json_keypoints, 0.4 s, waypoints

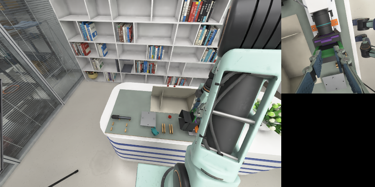R 428 -160 235, 0 0 -100, -100 0 0, 31. Base. Camera 0 143 787, 69 7 -72, 11 -99 0
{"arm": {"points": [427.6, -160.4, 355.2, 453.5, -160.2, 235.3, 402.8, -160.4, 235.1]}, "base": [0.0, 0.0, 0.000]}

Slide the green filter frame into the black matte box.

{"arm": {"points": [426.6, -160.7, 344.1, 447.8, -160.2, 224.3, 408.6, -160.4, 223.8]}, "base": [0.0, -0.1, 0.000]}
